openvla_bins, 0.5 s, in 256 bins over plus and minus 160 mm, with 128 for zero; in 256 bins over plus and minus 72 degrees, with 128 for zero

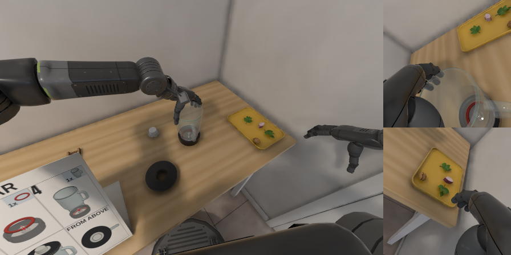R 452 83 486, 0 65 76, -42 -68 59, 96, tips 15 -25 116, 21 119 116, 4 120 118, -12 119 114, -28 116 93. L -19 -52 559, 1 65 76, -69 55 -47, 96, tips 17 9 123, 21 -115 118, 4 -111 125, -12 -106 122, -28 -103 103. Base. Head -10 49. Camera 544, 0 -66 -76

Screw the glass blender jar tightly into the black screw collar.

128 128 128 128 128 128 255 128 128 128 128 128 128 128 128 128 128 128 128 128 128 128 127 125 131 127 168 174 243 127 127 128 128 127 129 128 128 128 128 128 128 128 128 128 128 128 128 128 128
